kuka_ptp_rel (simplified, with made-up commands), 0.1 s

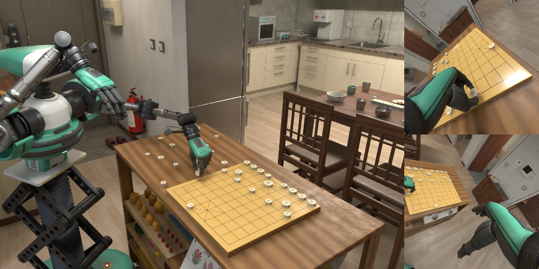R joints 120 46 -64 100 -97 107 -129, 467 -172 427, 0 0 -100, 100 0 0, 96, tips 15 -12 123, 21 106 124, 4 106 125, -13 107 122, -28 104 102. L joints 69 44 -58 86 69 -63 0, 612 171 69, 0 0 -100, -82 57 0, 10, tips 15 -29 124, 15 -63 125, 7 -45 63, -10 -42 56, -22 -42 51. Torso joints 253. Base. Camera 1076 -924 751, -35 85 -40, 93 37 -2

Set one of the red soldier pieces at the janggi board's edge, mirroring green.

R: PTP_REL {A1 -0.03, A2 0.05, A3 0.00, A4 -0.03, A5 -0.01, A6 -0.04, A7 -0.06}
L: PTP_REL {A1 0.18, A2 -0.27, A3 -0.01, A4 -0.37, A5 0.01, A6 -0.10, A7 -0.12}
L: GRIP(0.0)
